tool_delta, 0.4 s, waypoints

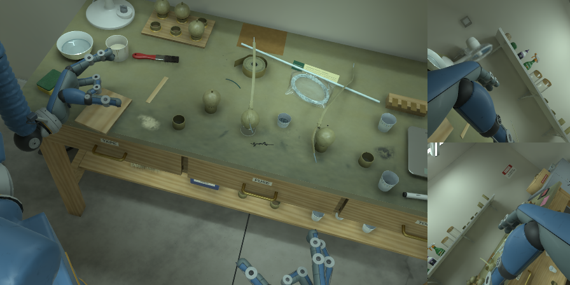R 226 1001 410, -34 0 94, 93 -12 34, 154, tips 26 -18 196, 41 167 199, 11 168 200, -19 64 107. L -264 1031 997, 97 -9 23, 25 18 -95, 154, tips 26 18 196, 41 -167 199, 11 -168 200, -18 -64 112. Camera 1246, 5 80 59, 100 -7 0

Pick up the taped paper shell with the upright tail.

R497505516500498499486t500511502i501486501m500489500r500500500 L500500500500500500500t500500500i499500500m500500500r500500495
